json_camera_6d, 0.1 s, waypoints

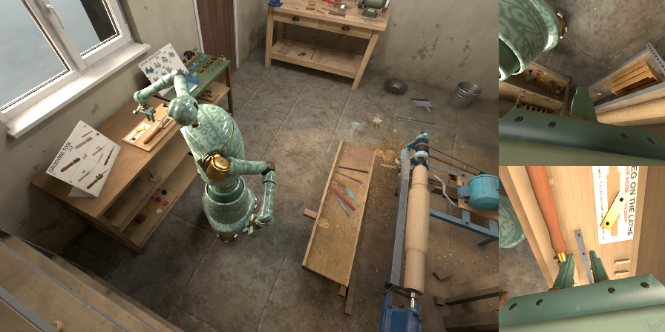R -733 -345 1769, 1 60 80, -93 -30 23, 29. L -24 375 1361, -51 51 69, -4 79 -61, 0. Base. Camera 2059, 0 -60 -80
{"right": {"position": [-0.733, -0.345, 1.769], "rotation": [-0.376, 0.742, -0.555, -0.927, -0.297, 0.230], "gripper": 0.029}, "left": {"position": [-0.024, 0.375, 1.361], "rotation": [0.858, 0.340, 0.385, -0.038, 0.791, -0.611], "gripper": 0.000}, "base": [0.000, 0.000, 0.000]}

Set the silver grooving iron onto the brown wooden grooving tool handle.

{"right": {"position": [-0.733, -0.318, 1.805], "rotation": [-0.381, 0.741, -0.553, -0.924, -0.299, 0.236], "gripper": 0.029}, "left": {"position": [-0.024, 0.374, 1.361], "rotation": [0.858, 0.339, 0.385, -0.038, 0.791, -0.611], "gripper": 0.000}, "base": [0.000, 0.000, 0.000]}
